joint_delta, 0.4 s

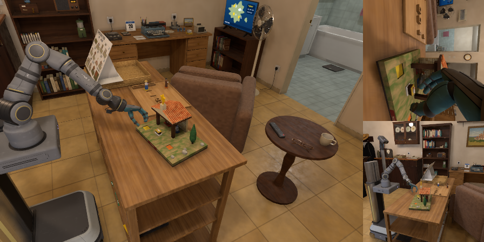R joints -42 38 -56 116 -30 -17 10, 567 -108 96, 27 -59 -76, 94 33 8, 32, tips 13 17 105, 18 62 105, 3 61 105. Torso joints 509. Base. Camera 318 -996 752, 39 72 -58, 89 -45 4

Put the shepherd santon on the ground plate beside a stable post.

R588324662455280607508501t500499500i500501500m500500500 B500500500
